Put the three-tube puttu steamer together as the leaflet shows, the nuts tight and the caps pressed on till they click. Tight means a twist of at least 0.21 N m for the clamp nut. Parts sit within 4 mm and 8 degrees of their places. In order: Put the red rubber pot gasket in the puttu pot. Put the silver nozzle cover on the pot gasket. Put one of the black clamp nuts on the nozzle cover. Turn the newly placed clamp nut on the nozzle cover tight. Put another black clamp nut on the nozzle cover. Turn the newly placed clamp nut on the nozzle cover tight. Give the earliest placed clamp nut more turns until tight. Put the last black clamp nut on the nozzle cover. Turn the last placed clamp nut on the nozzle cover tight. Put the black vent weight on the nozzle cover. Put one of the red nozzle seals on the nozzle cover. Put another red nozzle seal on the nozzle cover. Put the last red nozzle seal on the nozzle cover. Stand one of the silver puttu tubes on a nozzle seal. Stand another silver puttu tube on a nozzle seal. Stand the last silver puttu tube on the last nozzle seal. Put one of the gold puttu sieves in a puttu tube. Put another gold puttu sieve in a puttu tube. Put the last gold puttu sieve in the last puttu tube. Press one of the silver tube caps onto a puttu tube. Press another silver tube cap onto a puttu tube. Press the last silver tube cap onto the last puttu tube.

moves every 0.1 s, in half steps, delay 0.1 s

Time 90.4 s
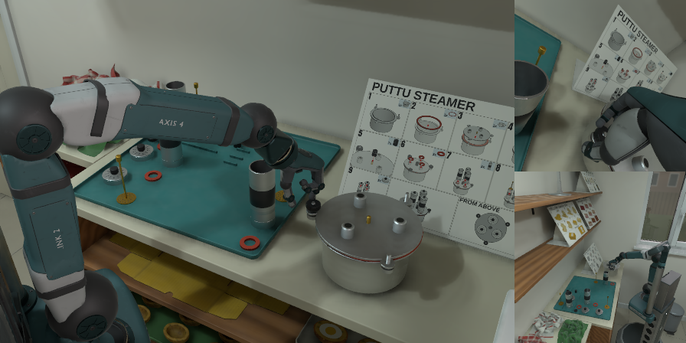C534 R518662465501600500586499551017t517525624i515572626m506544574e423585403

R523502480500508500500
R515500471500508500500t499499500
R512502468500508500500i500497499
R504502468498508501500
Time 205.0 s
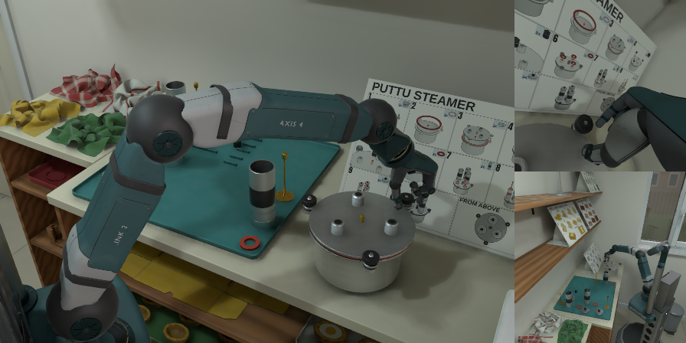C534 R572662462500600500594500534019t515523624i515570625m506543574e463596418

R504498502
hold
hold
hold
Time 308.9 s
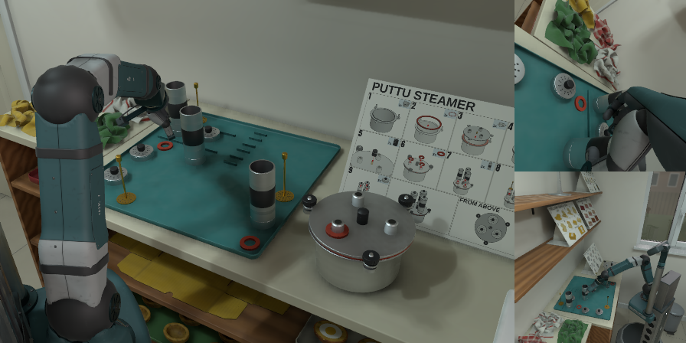C534 R440670547534593514466499594031t516515607i516579608m506543575e427589431

R469562592509480486500
R473560585509482489500
R477550571508486491500
R482536553508490493500
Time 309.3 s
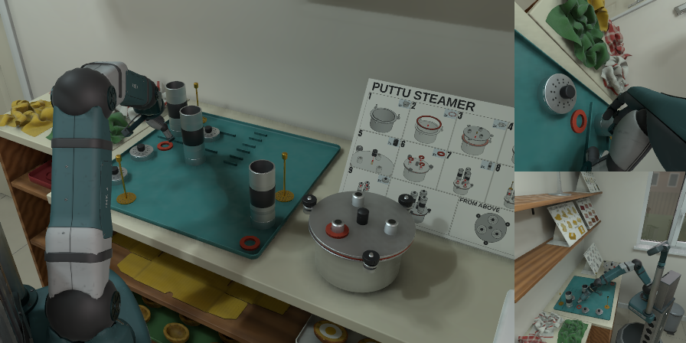C534 R434683568540588524452499587031t516515607i516579608m506543575e426598449

R490520528505494496500
hold
hold
hold
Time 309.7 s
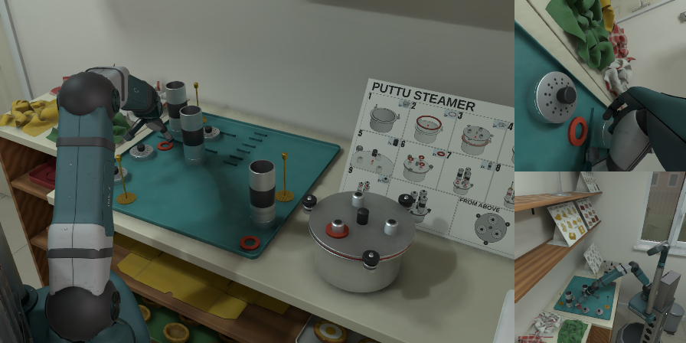C534 R432687573542587527448498586031t516515607i516579608m506543575e425603456

R501518502
R501536502
R501544502
R498536501
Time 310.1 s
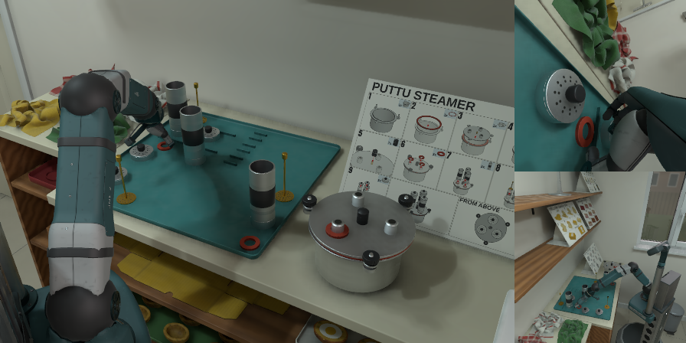C534 R432692573542587527448498586031t516515607i516579608m506543575e425604457

R500522500
R500508500
hold
hold
Rt501504499i501495500
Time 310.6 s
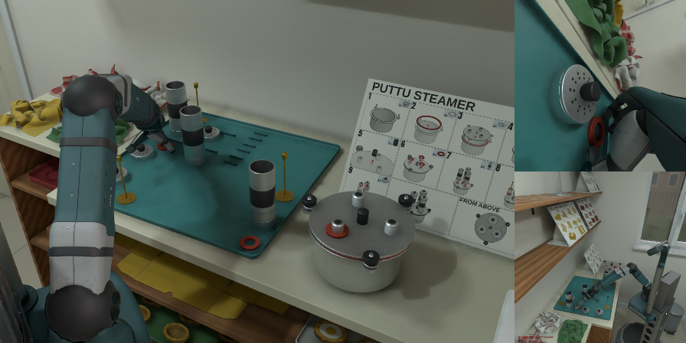C534 R432696573542587527448498586031t515515607i516579608m506543575e426605459

Rt501505499
Ri501495500
Rt500505500i500495500
Ri500495500
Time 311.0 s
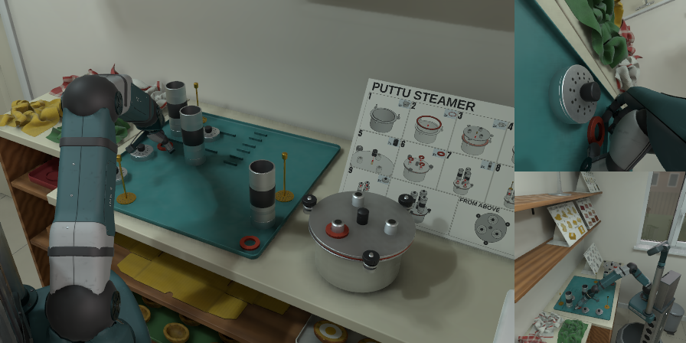C534 R432696573542587527448498586024t516519606i517573608m506543575e426605459

Rt501500500i500499500
Rt500499500i500499499m500500498
Rm500500497
Rt500501499i500497499
Rm500500498
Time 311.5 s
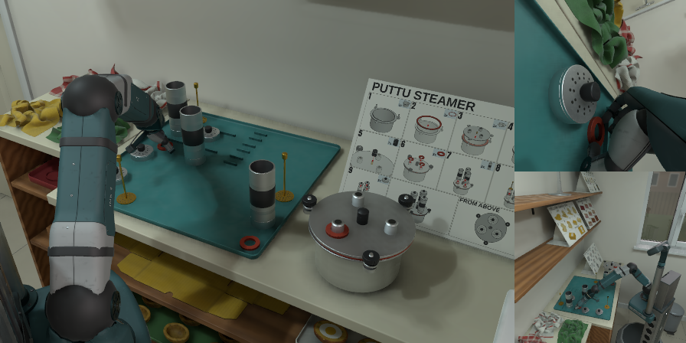C534 R432696573542587527448498586022t516520607i517571608m506543573e426605459

Ri500498500
Rt500501500m500500499
hold
R500498500t500501500
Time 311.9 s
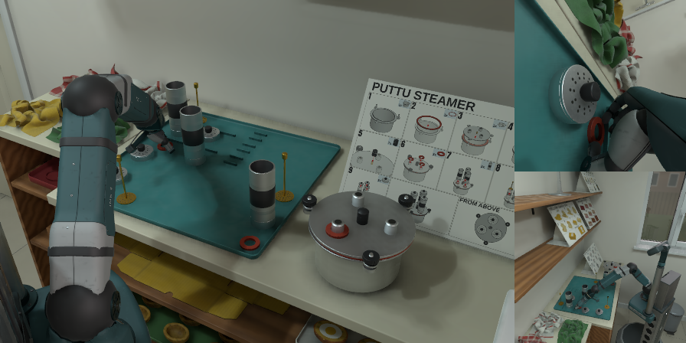C534 R432696573542587527448498586021t517521606i517570608m507544571e426605459

R500488500i500498499
R500476500t500501500
R500468500
R502472499
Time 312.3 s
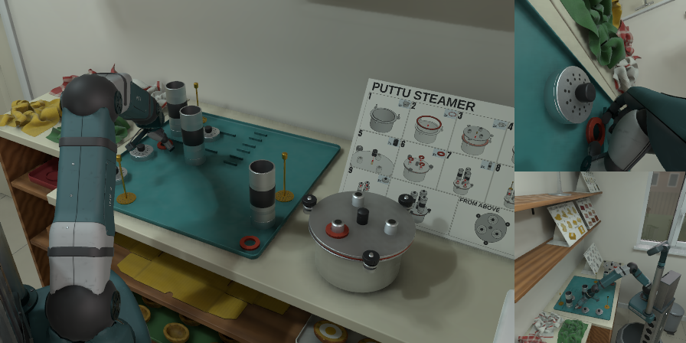C534 R432693573542587527448498586020t517521606i517569607m507543571e425605458

R502484499
hold
R500498500
hold
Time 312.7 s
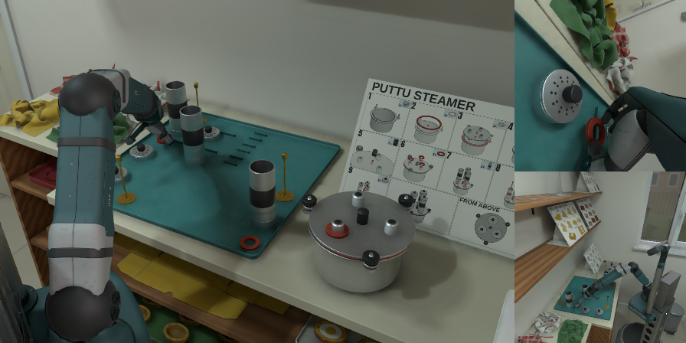C534 R432689573542587527448498586020t516522607i517569607m507543571e425603457

R502494499
R505472496498502501500
R508442493497504503500
R512412489495506504500
R519396486494510505500
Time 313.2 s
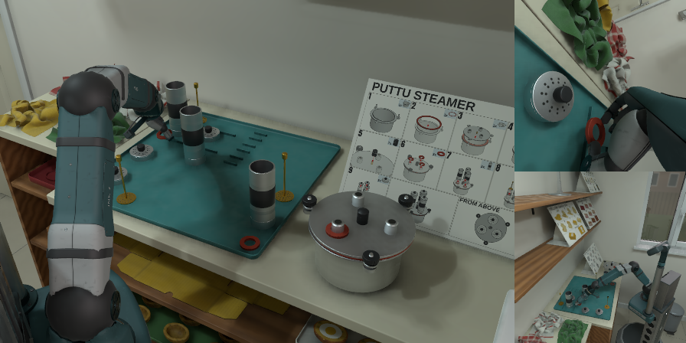C534 R433684573541587526450498586020t516522607i517569607m507543571e426602455

R528392478492512507500
R539396468494512505500
R551410455494514505500
R565430440495516504500t500501499i500499500
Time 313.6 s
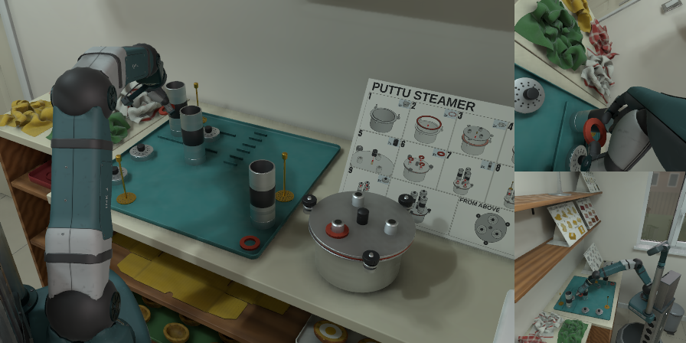C534 R438662568539590519456500590019t516522606i517569607m507543571e427596447

R574452430494516502500t500501500
R566474439496514501500t501505500i501496501m500500504
R538492467
R513500491t501504500i501496500
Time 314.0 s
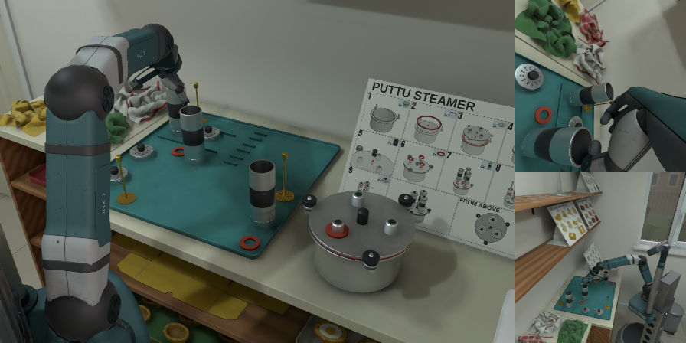C534 R451651555539591512466502594016t517524606i517567607m507543572e429591436

Rt500503500i500495500
R500500500t500503500i500495500
Rt500503500i500495500
Rt500503500i500495500
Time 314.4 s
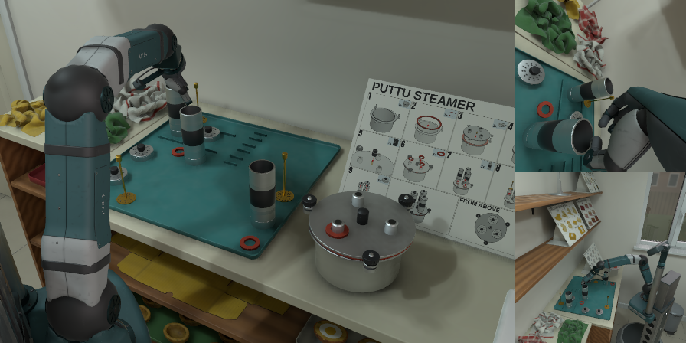C534 R452651554539591511467502594009t517528606i518562608m507543574e429591435

Rt500504500i500495500
Rt500504500i500495500
Rt501504500i501495500
Rt500504500
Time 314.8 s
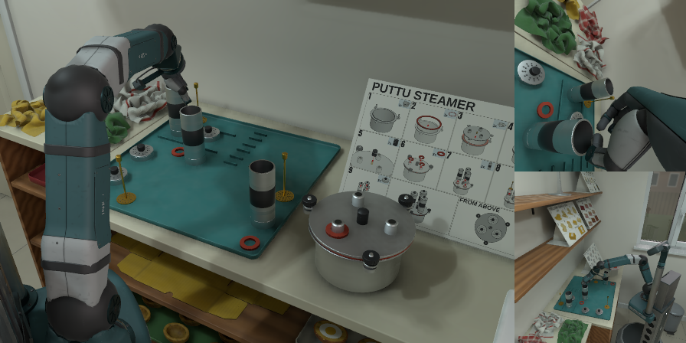C534 R452651554539591511467502594001t517533606i519555608m507543574e429591435

Rt500504500
Rt500504500i500499500
Rt500502500i499500501
Rt500495506i497509509
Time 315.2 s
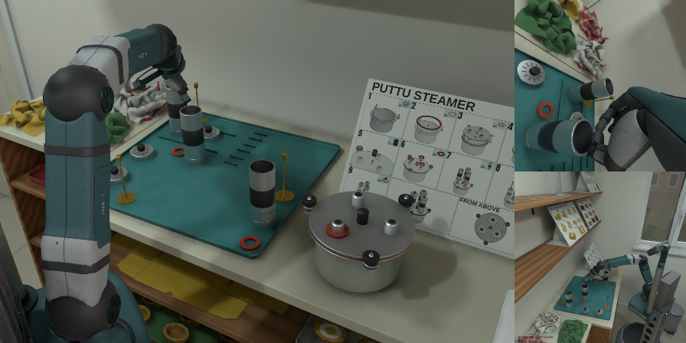C534 R452651554539591511467502594000t518538607i519552608m507543574e429591435

Rt498479516i496528517
Rt499461517i495540515
Rt499459509i498541504
Rt500474501i501524498
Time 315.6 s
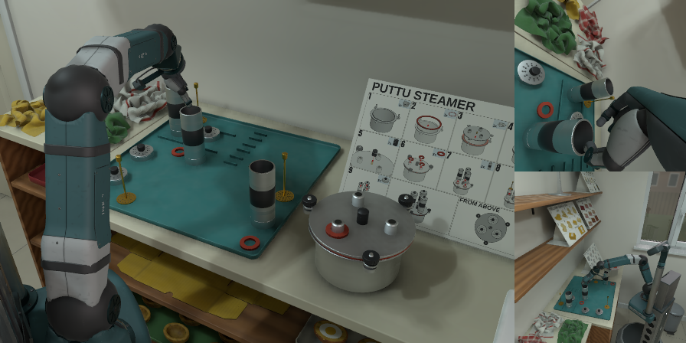C534 R452651554539591511467502594017t517525619i515571623m507543575e429591435

Rt499488498
Rt499494498i501504499
Rt499496499
Ri500502500
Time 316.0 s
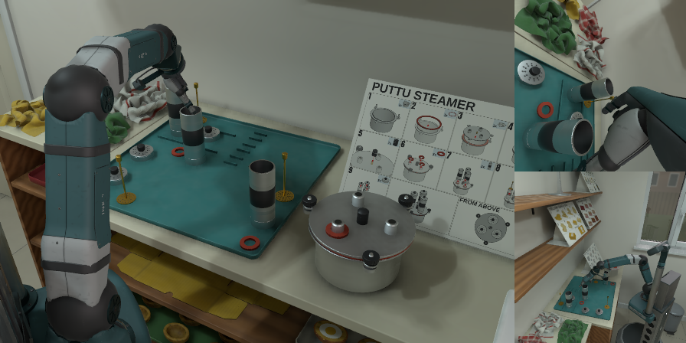C534 R452651554539591511467502594068t516490623i515604624m507543575e429591435

R500500500501502502500t500512502i500489502
R503500500498508507500t500508502i500492502
R504498502498514513500i500494501m500500498
R505500503496522520500t500509500i500495500m499500500
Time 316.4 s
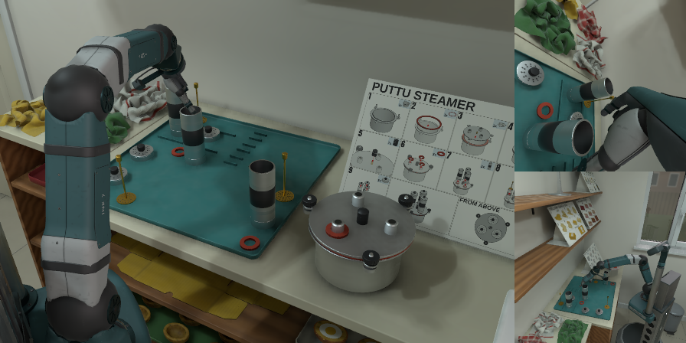C534 R452651554538592510469502595059t515496625i515597626m507543575e429591435

R504500502496528522500i500496500
R505500503497530524500i500496500m500500501
R507500502499530523500i500496500
R507500502500530521500i500496500
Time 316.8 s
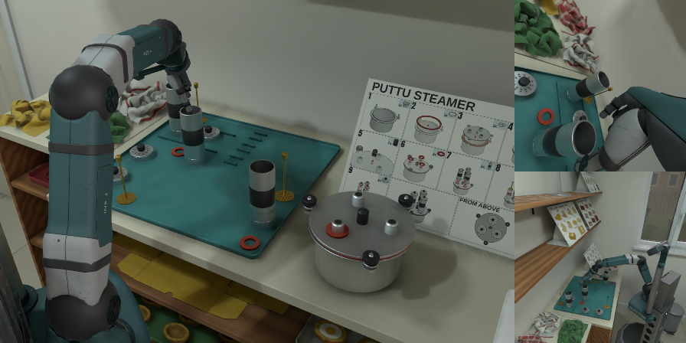C534 R453651554524597502487501599048t515504625i515592626m506543574e430592438

R507500502500530521500t500501500i500499500m500500499
R507502502503530521500t500498500m500500499
R506502500504530520500t500501500i500498500m500500499
R504500499503524516500m500500498
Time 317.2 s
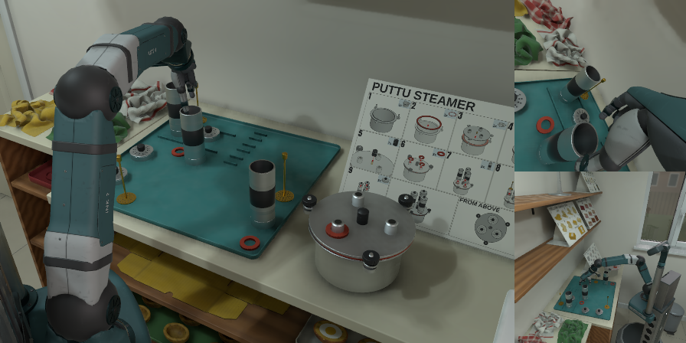C534 R453651554511599499506501600046t515505625i515589626m506544574e431593439

R504500499502516511500m500500498
Rt500499500i499500500m500500501
Rt500501500i500498500m500500501
R500500500500500500500t500500499i500501500m500500502
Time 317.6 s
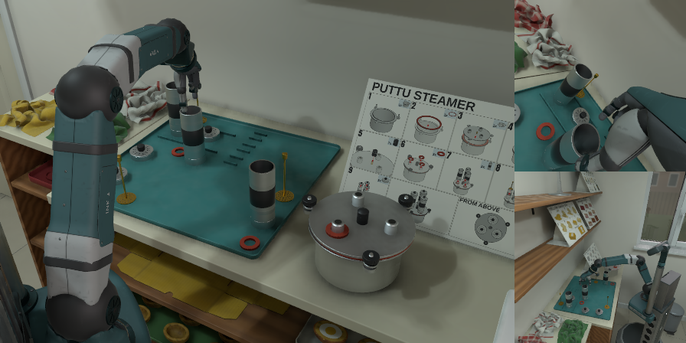C534 R454652554500600500522500598045t515506625i515587626m506544572e432593439

R500500500
R500504500t500499500
R500518500
R500534500
R500540500
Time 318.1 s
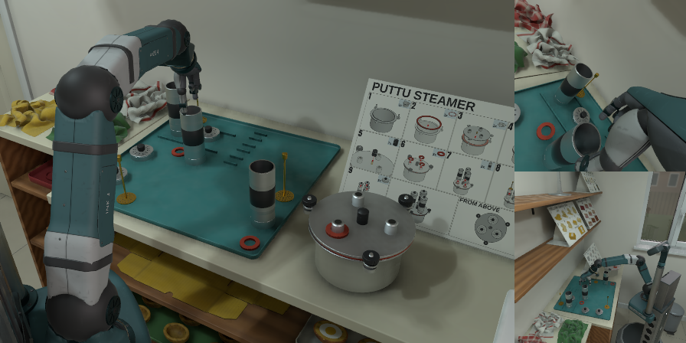C534 R454653554500600500522500598046t515505624i515588626m506543574e432593439

R499536498
R499520498
R500506500
hold
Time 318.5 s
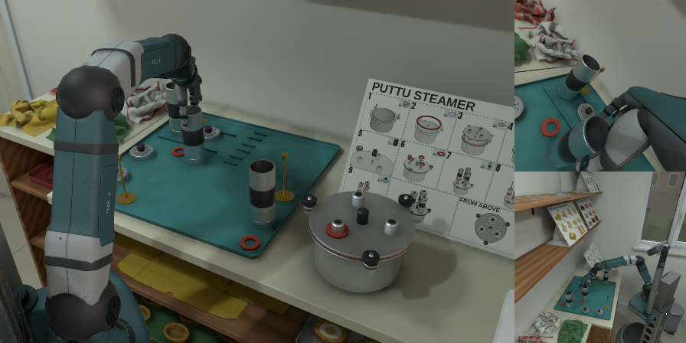C534 R454660554500600500522500598046t515505624i515588626m506543574e432593440

hold
Rt500504500i500496500
hold
Rt500504500i500496500
Rt500504500i500496500
Ri500496500
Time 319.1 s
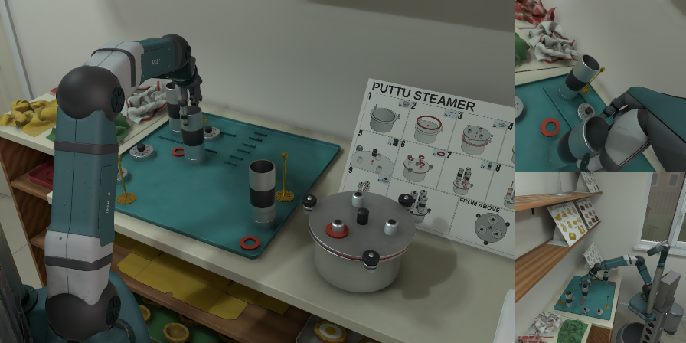C534 R454660554500600500522500598040t516508625i515584626m506543574e432593440

Rt500504500i500496500
Rt500504500i500495500
Ri500495500
Rt500502500i500497500
Rt500507499i501493499m500500498
Rt500512498i501488498m500500497
Rt501512499i501488498m500500497
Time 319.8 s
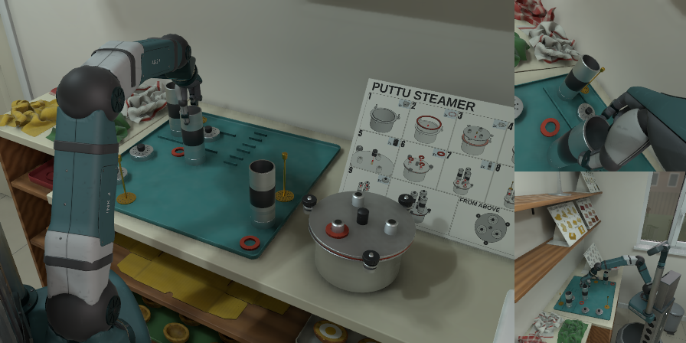C534 R454660554500600500522500598033t515513624i515579625m506544572e432593440

R504496499t501515498i501486498m500500497
R519484497500504500500m500500497
R540472497500508500500m500500497
R573478495500514500500m500500497
R600490492500518500500
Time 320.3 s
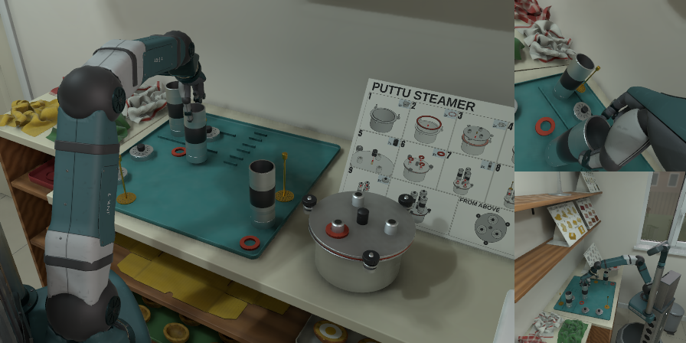C534 R456658554500600500524500597032t515513624i515578625m506544569e433593440

R615498492500520500500m500500497
R615500492500520500500
R611500490500518500500m500500497
R604502491500516500500
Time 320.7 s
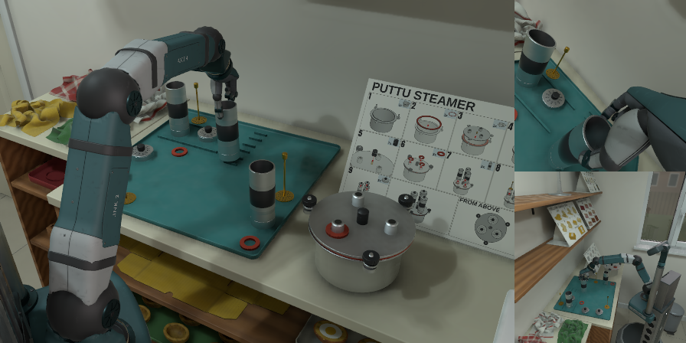C534 R479656553499600500538500593032t515513624i515578625m506544565e439596443

R594502492502514499500
R578506492502512499500m500501499
R556514494502508499500
R533520495500504500500
